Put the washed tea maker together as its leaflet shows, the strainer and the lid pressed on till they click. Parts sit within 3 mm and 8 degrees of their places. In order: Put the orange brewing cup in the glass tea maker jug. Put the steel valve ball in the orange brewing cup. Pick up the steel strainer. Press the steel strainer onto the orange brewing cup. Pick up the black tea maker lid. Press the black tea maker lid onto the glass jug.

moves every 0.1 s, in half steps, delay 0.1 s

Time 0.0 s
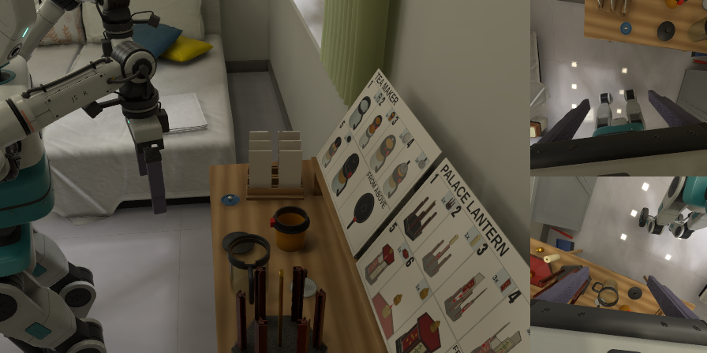C534 R443653461500600500463500593128e383604420 L412650554500600500538500407128e365595610

hold
B502500505
B507500518
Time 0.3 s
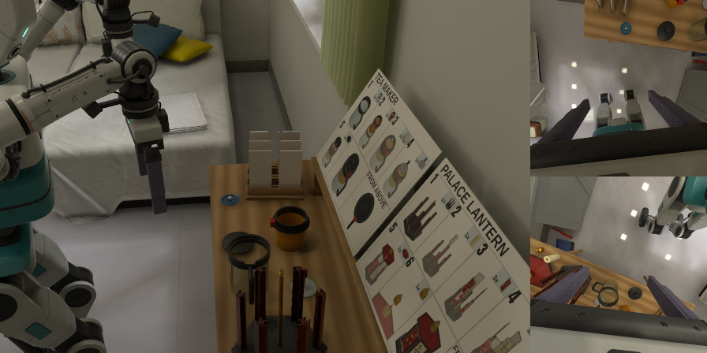C534 R443653461500600500462500593128e383604420 L412650554500600500538500407128e365595610

B513500535
R503502505 B518501550
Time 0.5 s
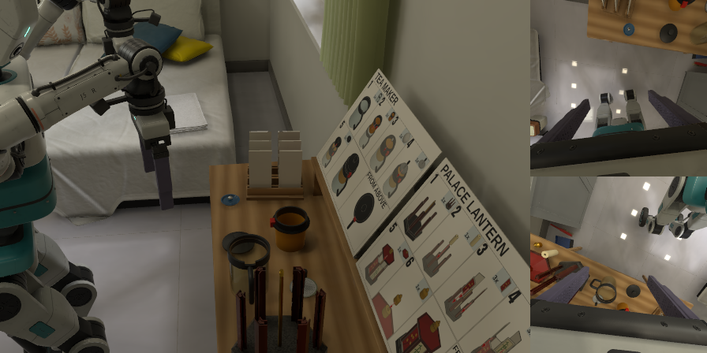C534 R449653468500600500457500590128e391604425 L413650559500600500543500410128e363595614

L501502504 B522501559
L499500504 B523501563
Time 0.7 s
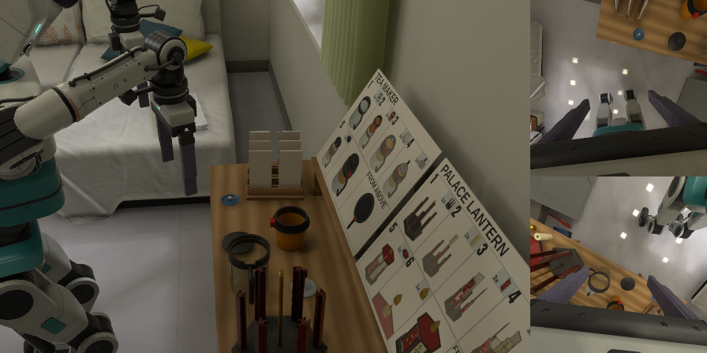C534 R457653479500600500451500587128e398604429 L415650567500600500549500413128e361595616

B522501561
R500498500 B519501554
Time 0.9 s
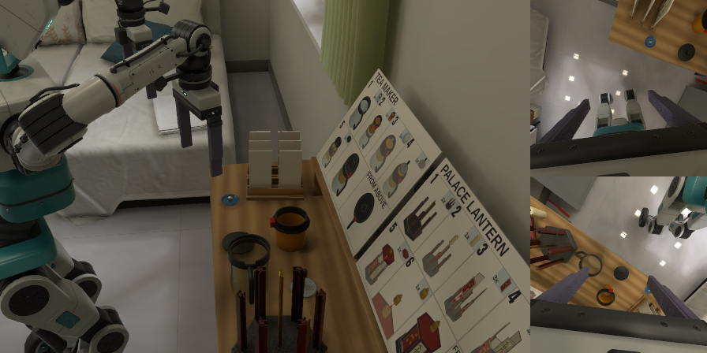C534 R468653499500600500441500581128e419604445 L415650581500600500559500419128e355595625

B515501542
B510501526
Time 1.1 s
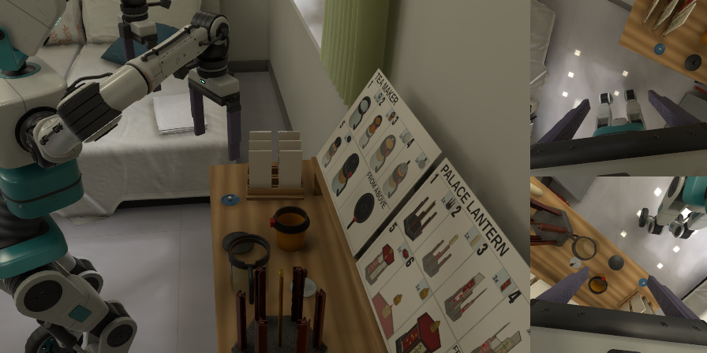C534 R473653511500600500436500576128e428603453 L415650589500600500565500424128e351595628

R499500496 L499500496 B504500510
R498500494 L501500496
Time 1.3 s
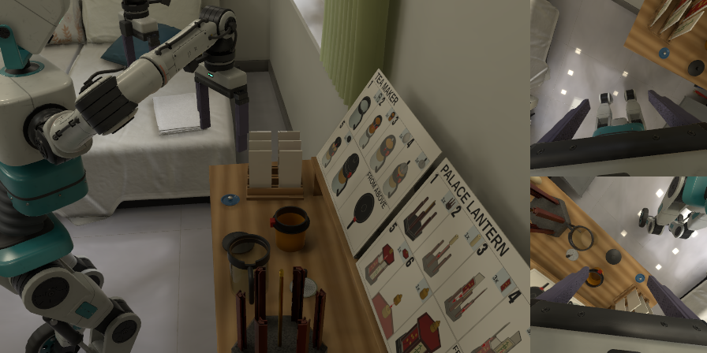C534 R474653514500600500434500575128e430603456 L414650592500600500566500425128e351595629

hold
hold
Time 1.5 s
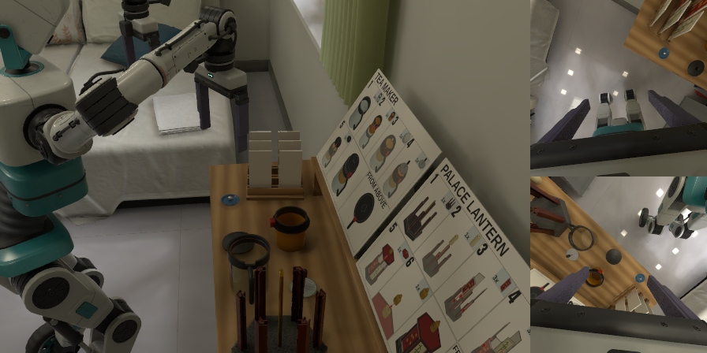C534 R474653513500600500434500575128e430604455 L415650591500600500566500425128e351595629

L501500502
hold
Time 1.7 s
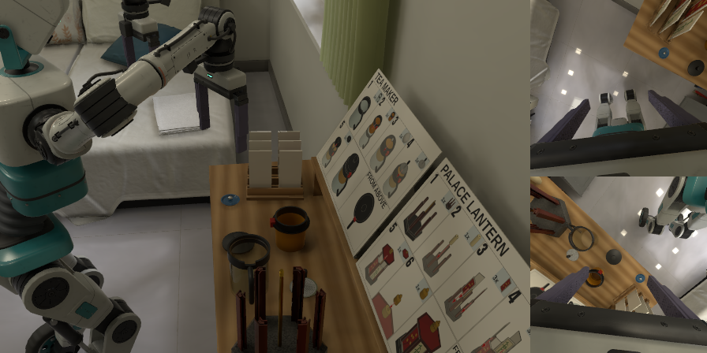C534 R474653513500600500434500575128e430604455 L415650591500600500566500425128e351595629

hold
R518520499500500500473
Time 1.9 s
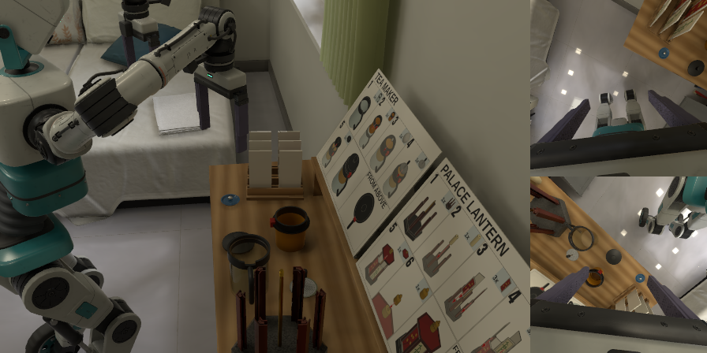C534 R474653513500600500434500575128e430604455 L415650591500600500566500425128e351595629

R540540502
R558558501
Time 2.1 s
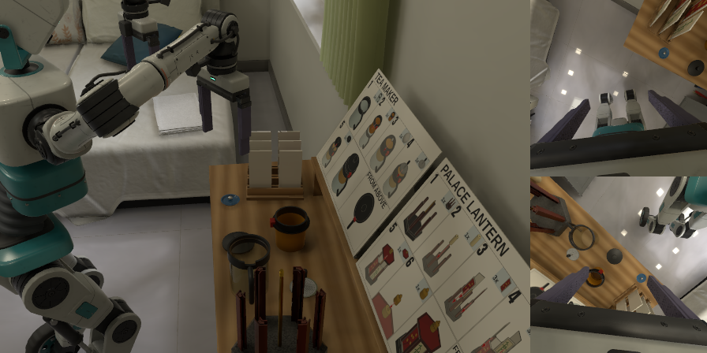C534 R478657513500600500434500575128e432605456 L414650591500600500566500425128e351595629

R568568501
R572572500499498498500
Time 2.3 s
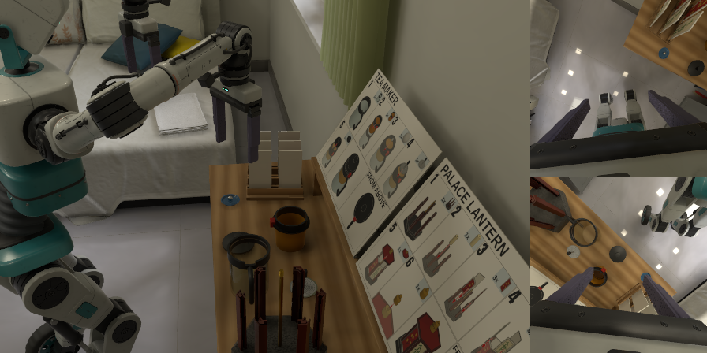C534 R484663513499600500434500575101e434606457 L415650591500600500566500425128e351595629

R573572502
R573574502
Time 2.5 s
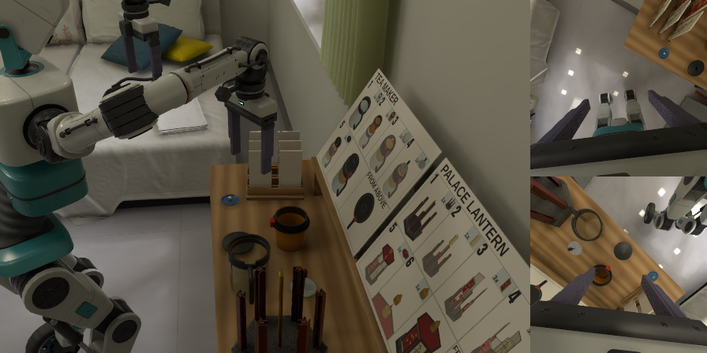C534 R494673513499600499433500575101e440609462 L415650591500600500566500425128e351595629

R573574502
R573570502
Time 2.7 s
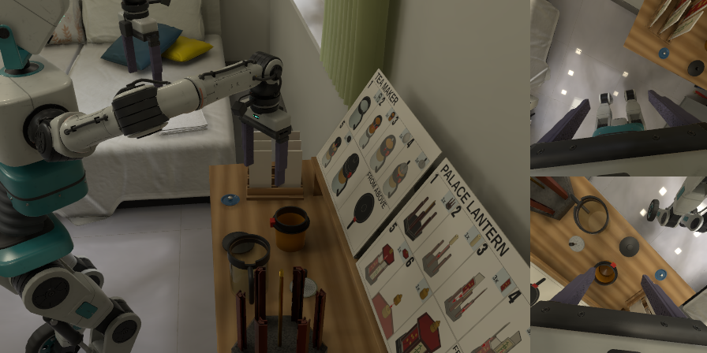C534 R502681513499600499433500575101e445611466 L415650591500600500566500425128e351595629

R569566503501498498500
R554554502
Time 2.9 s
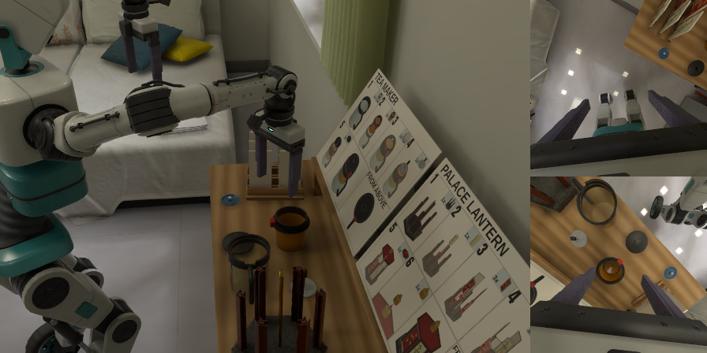C534 R509689514499600499433500574101e449614471 L415650591500600500566500425128e351595629

R540538502
R523518500
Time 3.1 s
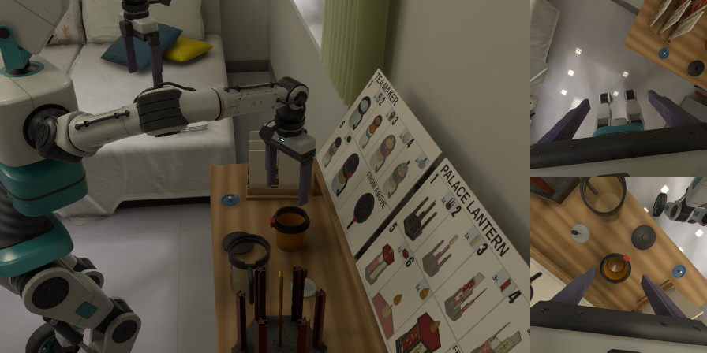C534 R513693514499600500433500574101e450615473 L415650591500600500566500425128e351595629

R507504502
hold
